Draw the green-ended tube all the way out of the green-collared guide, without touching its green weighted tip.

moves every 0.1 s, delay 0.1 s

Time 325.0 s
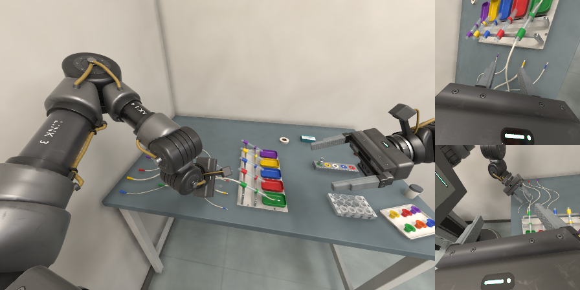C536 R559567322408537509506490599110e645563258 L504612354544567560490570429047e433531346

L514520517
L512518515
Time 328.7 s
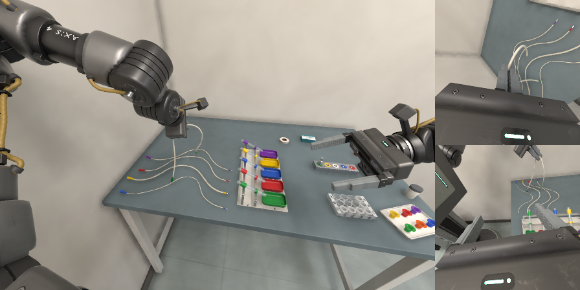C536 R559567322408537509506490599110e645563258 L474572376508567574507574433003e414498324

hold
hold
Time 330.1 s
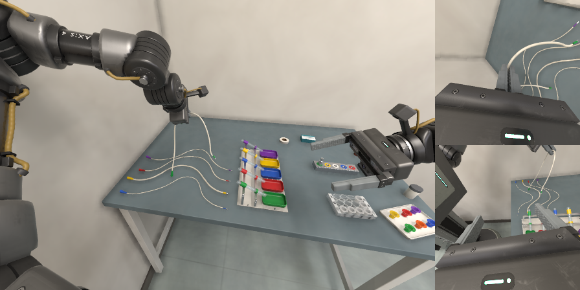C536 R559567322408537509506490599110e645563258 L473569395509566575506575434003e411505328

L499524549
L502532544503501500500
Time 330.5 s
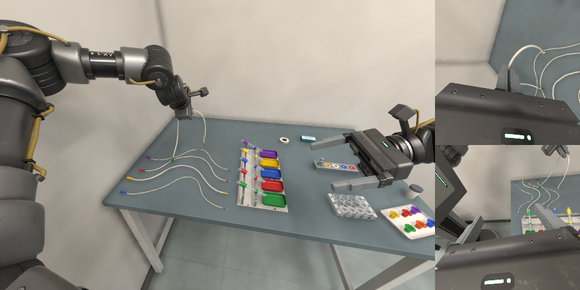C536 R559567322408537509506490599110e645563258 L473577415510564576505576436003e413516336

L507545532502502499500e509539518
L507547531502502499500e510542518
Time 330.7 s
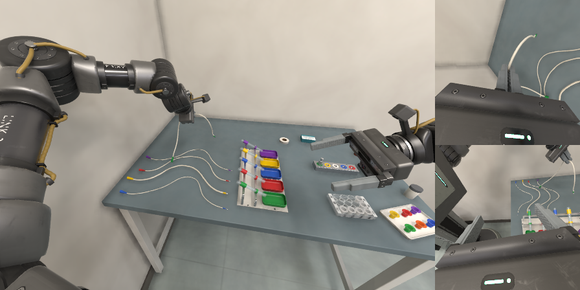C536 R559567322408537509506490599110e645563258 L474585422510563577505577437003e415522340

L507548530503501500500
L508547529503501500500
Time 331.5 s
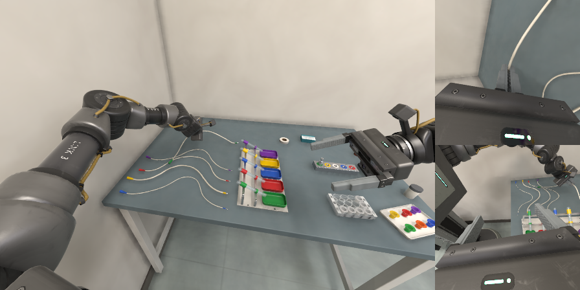C536 R559567322408537509506490599110e645563258 L480619445513559579503580440003e429551350

L506520517501501500500
L504516514
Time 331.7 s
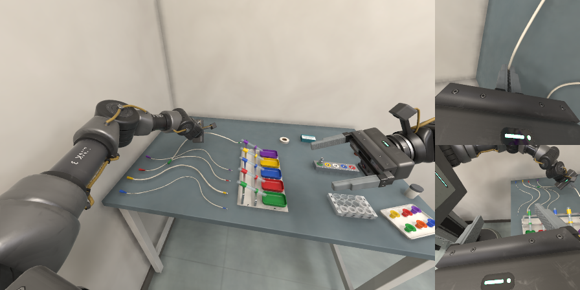C536 R559566322408537509506490599110e645563258 L480625449514558580503581441003e433557350

L504511510501500500500
L503508508
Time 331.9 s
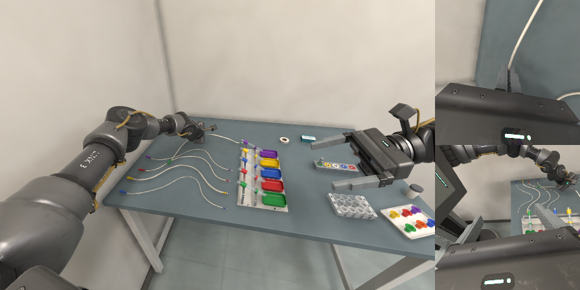C536 R559567322408537509506490599110e645563258 L481629453514558580502581441003e439562350

L501505504501500500500
hold
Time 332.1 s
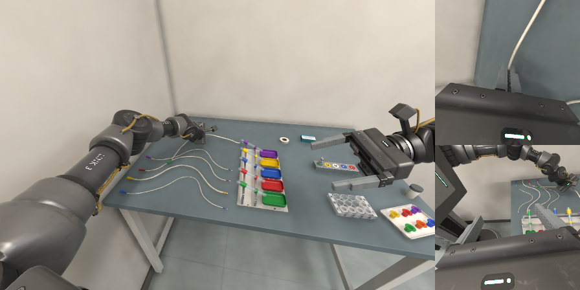C536 R559567322408537509506490599110e645563258 L482630454514558581502581442003e440564350

hold
hold
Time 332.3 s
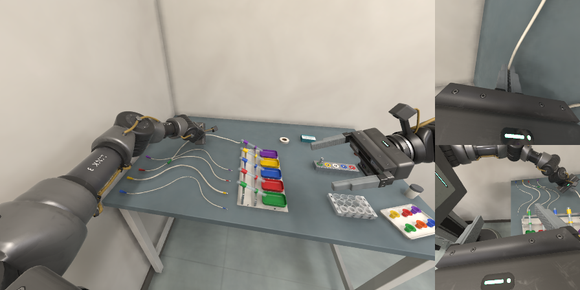C536 R559567322408537509506490599110e645563258 L482631454514557581502581442003e440564350

hold
L500500500500500500517
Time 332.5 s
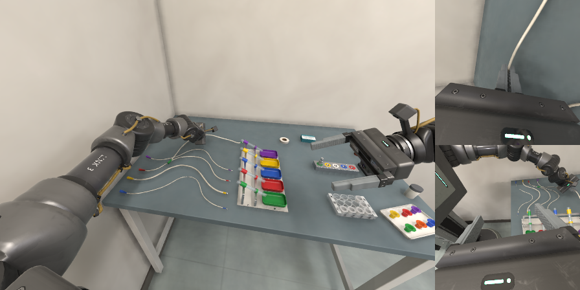C536 R559567322408537509506490599110e645563258 L482631454514557581502581442003e440564350

hold
hold
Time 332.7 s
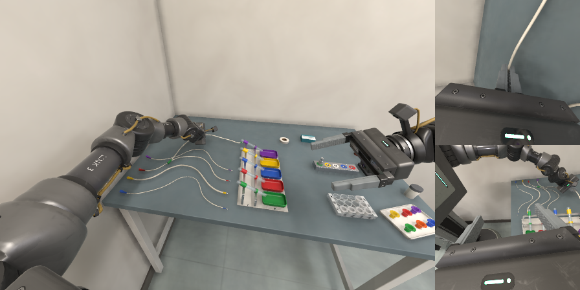C536 R559567322408537509506490599110e645563258 L482631454514557581502581442008e440564350

hold
L500498497
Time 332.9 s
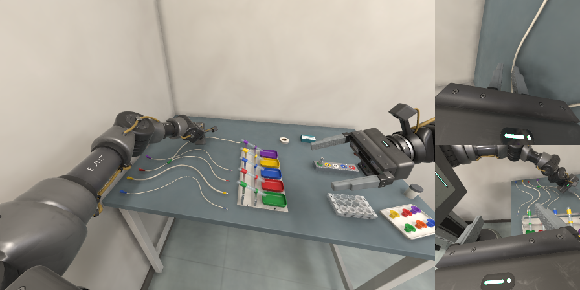C536 R559567322408537509506490599110e645563258 L482631454514557581502581442020e440564350

L499494493
L497487486500500500506
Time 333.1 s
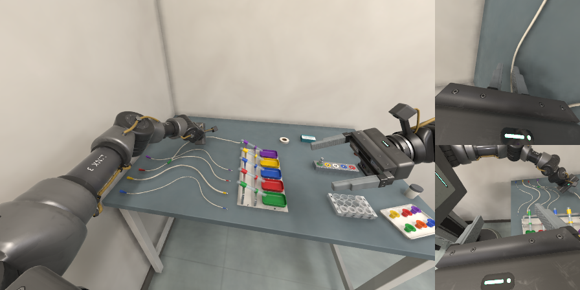C536 R559567322408537509506490599110e645563258 L482630454514557581502581442020e438563350

L496479479
L495471474500500500540
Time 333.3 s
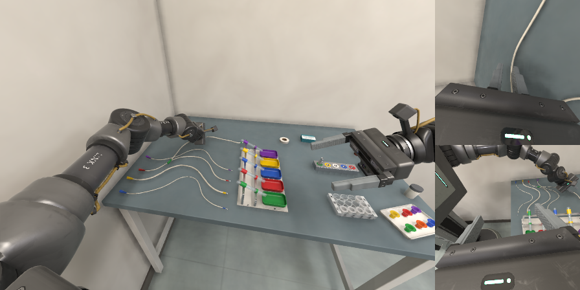C536 R559567322408537509506490599110e645563258 L481628452514557581502582442020e436561350

L495464474500500500540
L496462476499500500540
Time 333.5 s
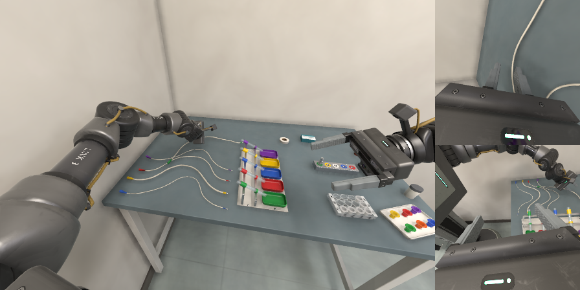C536 R559567322408537509506490599110e645563258 L480621445514557581502582442045e427552349

L497465481499500500540
L498471486500500500540
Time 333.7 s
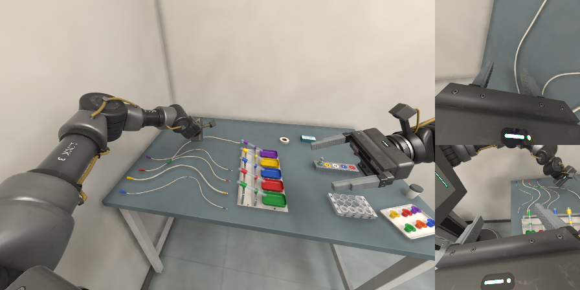C536 R559567322408537509506490599110e645563258 L480616442514557581502582442066e425549349

L498479491500500500530
L499487495
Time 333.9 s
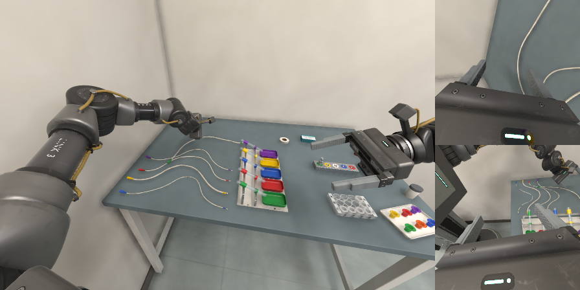C536 R559567322408537509506490599110e645563258 L479609439514557581502582442095e422545348

hold
hold
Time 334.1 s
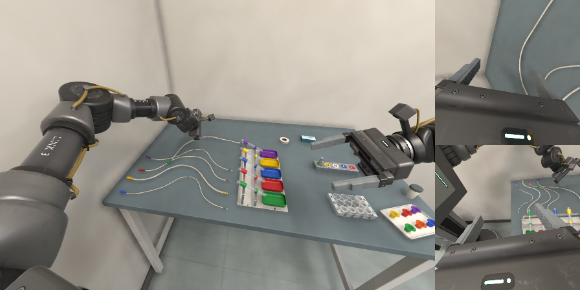C536 R559567322408537509506490599110e645563258 L479606437514557581502582442110e421543347

hold
hold
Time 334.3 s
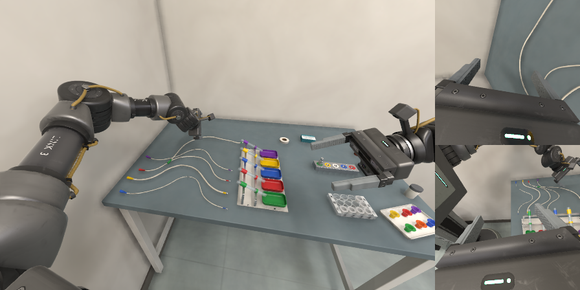C536 R559567322408537509506490599110e645563258 L479606437514557581502581442110e420543347

hold
hold
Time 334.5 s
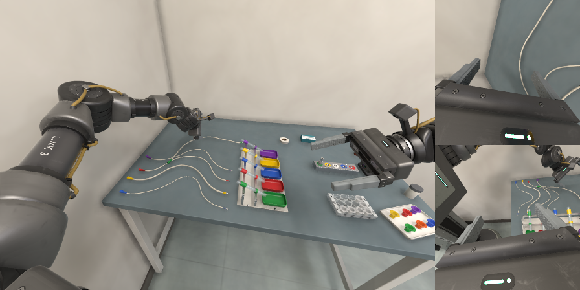C536 R559567322408537509506490599110e645563258 L479606437514557581502581442110e421543347

hold
hold
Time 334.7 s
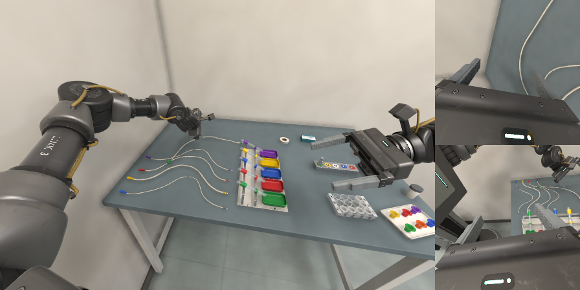C536 R559567322408537509506490599110e645563258 L479606437514557581502581442110e421543347

hold
hold
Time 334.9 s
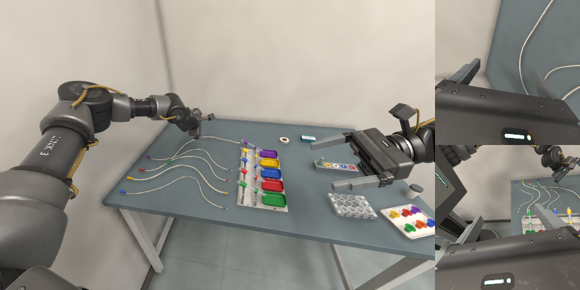C536 R559567322408537509506490599110e645563258 L479606437514557581502581442110e421543347

hold
hold
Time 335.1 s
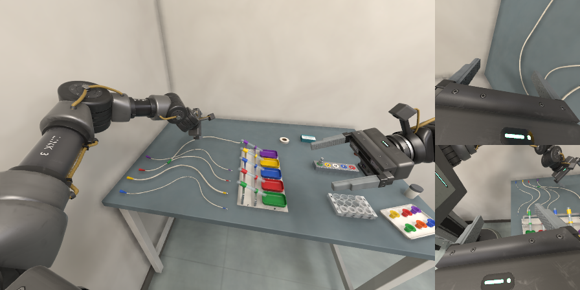C536 R559567322408537509506490599110e645563258 L479606437514557581502581442110e421543347

hold
hold
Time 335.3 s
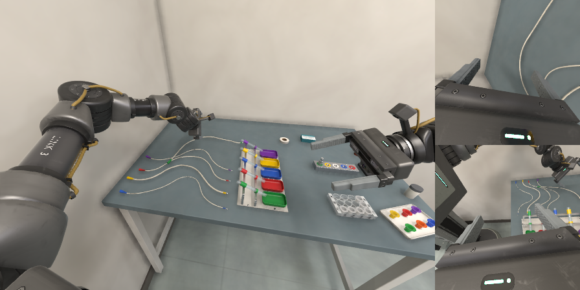C536 R559567322408537509506490599110e645563258 L479606437514557581502581442110e421543347

hold
hold
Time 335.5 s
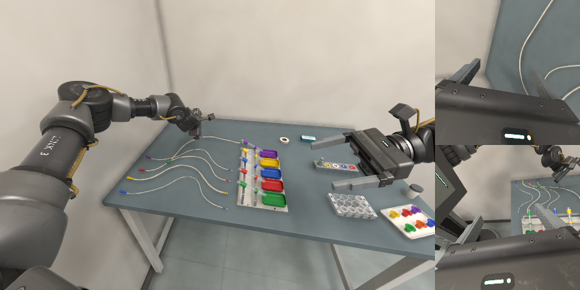C536 R559567322408537509506490599110e645563258 L479606437514557581502581442110e421543347

done
